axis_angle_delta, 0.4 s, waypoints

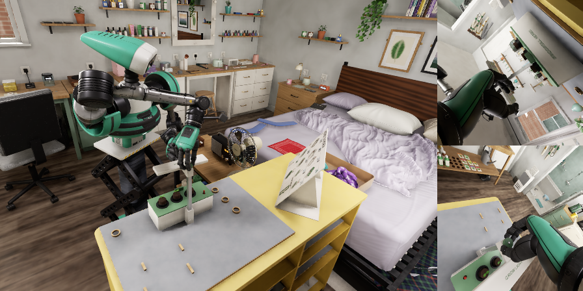R 478 -191 1088, 0 0 -100, 9 -100 0, 16, tips 20 30 124, 24 61 125, 5 61 125, -10 43 56, -22 42 51. L 362 -37 996, 100 -4 0, 4 100 0, 30, tips 15 -24 124, 23 -70 125, 6 -70 126, -10 -40 66, -21 -39 60. Base. Camera 901 -813 1583, -39 78 -48, 88 47 6

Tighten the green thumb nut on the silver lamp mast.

right position: 0.0 0.0 0.0; rotation: 0.00 0.01 1.00 6.5; gripper: 0.1; thumb: -0.7 1.1 -0.3; index: -0.1 -0.4 -0.1; middle: 0.0 -0.5 -0.2; ring: 0.0 0.0 0.0; little: 0.0 0.0 0.0
left position: 0.0 0.0 0.0; gripper: 3.0; thumb: 0.0 0.0 0.0; index: 0.0 0.0 0.0; middle: 0.0 0.0 0.0; ring: 0.0 0.0 -0.1; little: 0.0 0.0 -0.1
base: 0.0 0.0 0.0
